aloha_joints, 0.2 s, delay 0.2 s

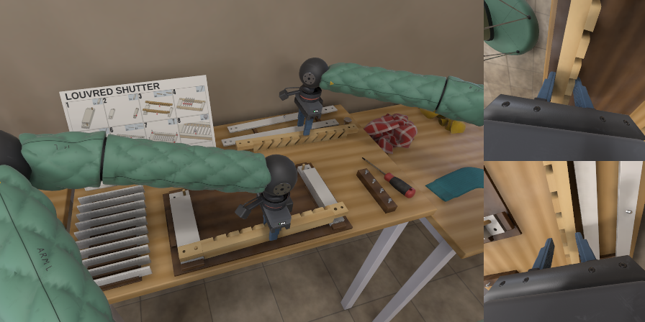R joints 96 42 -99 87 -86 85 -45, 888 -262 72, 0 0 -100, 100 -2 0, 42. L joints 106 28 -110 127 94 -72 6, 546 -12 48, 0 -1 -100, 100 -1 0, 34. Torso joints 597. Base. Camera 139 193 736, 68 -21 -70, -29 -96 1
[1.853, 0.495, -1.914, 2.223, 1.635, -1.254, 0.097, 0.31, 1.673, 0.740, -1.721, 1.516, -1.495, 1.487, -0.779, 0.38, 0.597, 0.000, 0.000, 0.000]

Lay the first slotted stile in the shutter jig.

[1.845, 0.484, -1.934, 2.217, 1.618, -1.244, 0.103, 0.01, 1.671, 0.730, -1.720, 1.491, -1.491, 1.488, -0.758, 0.38, 0.597, 0.000, 0.000, 0.000]
